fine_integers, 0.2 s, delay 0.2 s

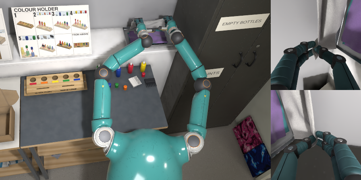R 859 -90 321, 94 17 -30, 30 5 95, 0, tips 0 -9 147, 12 7 147, -12 5 148. L 812 91 317, 93 20 -31, -31 -6 -95, 0, tips 0 6 147, 12 -8 147, -12 -8 148. Base. Camera -494 199 1526, 56 -8 -83, 3 -99 11
85855,-8975,32070,13280,15841,11644,0,0,-883,14651,1151,679,14749,-1151,508,14820,81187,9069,31692,-15517,12593,-9084,0,0,550,14662,1152,-846,14711,-1151,-797,14811,0,0,0

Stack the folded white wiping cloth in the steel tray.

89767,-8180,31245,12565,15046,12307,12,0,-51,14288,1151,105,14509,-1151,-278,14495,85012,9766,30884,-14664,11881,-9639,51,0,-270,14318,1152,-358,14509,-1152,-2,14493,-9,5,0
